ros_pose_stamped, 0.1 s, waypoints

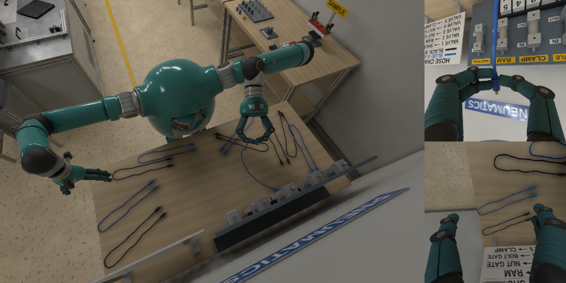R 315 -464 255, 0 0 -100, 0 100 0, 126, tips 0 -75 146, 12 74 147, -12 74 147. L 472 122 428, 79 -29 -55, 34 94 0, 6, tips 0 13 129, 12 -10 130, -12 -10 131. Base. Camera 673 -126 974, -42 20 -88, 40 92 2
right_pose: {position: {x: 0.3147, y: -0.4642, z: 0.2550}, orientation: {x: 0.000, y: 1.000, z: 0.000, w: 0.000}}
right_gripper: {position: 0.1261}
right_thumb: {thumb_x: 0.0000, thumb_y: -0.0749, thumb_z: 0.1456}
right_index: {index_x: 0.0115, index_y: 0.0736, index_z: 0.1467}
right_middle: {middle_x: -0.0115, middle_y: 0.0736, middle_z: 0.1467}
left_pose: {position: {x: 0.4720, y: 0.1222, z: 0.4277}, orientation: {x: 0.154, y: 0.866, z: -0.081, w: 0.469}}
left_gripper: {position: 0.0057}
left_thumb: {thumb_x: 0.0000, thumb_y: 0.0127, thumb_z: 0.1289}
left_index: {index_x: 0.0115, index_y: -0.0101, index_z: 0.1298}
left_middle: {middle_x: -0.0115, middle_y: -0.0101, middle_z: 0.1306}
base: {forward: 0.0000, left: 0.0000, turn_left: 0.000}

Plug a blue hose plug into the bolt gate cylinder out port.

right_pose: {position: {x: 0.3147, y: -0.4643, z: 0.2552}, orientation: {x: 0.000, y: 1.000, z: 0.000, w: 0.000}}
left_pose: {position: {x: 0.4662, y: 0.0873, z: 0.5356}, orientation: {x: 0.207, y: 0.706, z: -0.186, w: 0.651}}
left_gripper: {position: 0.0000}
left_thumb: {thumb_x: 0.0000, thumb_y: -0.0004, thumb_z: 0.1206}
left_index: {index_x: 0.0115, index_y: 0.0001, index_z: 0.1242}
left_middle: {middle_x: -0.0115, middle_y: 0.0021, middle_z: 0.1239}
base: {forward: 0.0000, left: 0.0004, turn_left: 0.001}
